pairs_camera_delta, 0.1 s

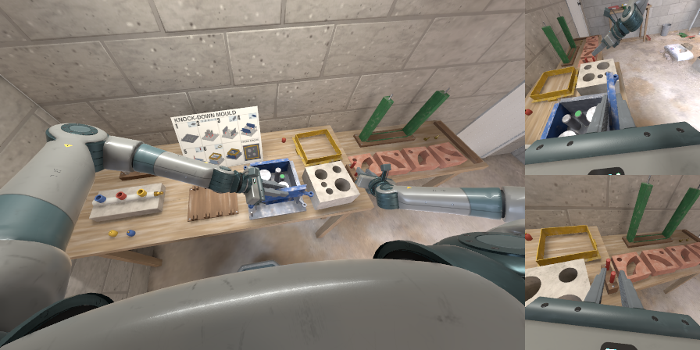R 477 -19 830, 19 -36 91, 97 20 -13, 30. L 83 62 685, 81 19 55, 17 83 -53, 19. Base. Head -9 57. Camera 1617, 0 -54 -84

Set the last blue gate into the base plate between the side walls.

R: position x=+5 y=+1 z=+6 rotation rx=-0.1 ry=+0.8 rz=+1.3 | L: position x=+2 y=+34 z=+51 rotation rx=+0.0 ry=-0.2 rz=+0.1 grip=-18 | base forward=+0 left=+0 turn_left=+0.0 | head pan=+0.1 tilt=+0.0
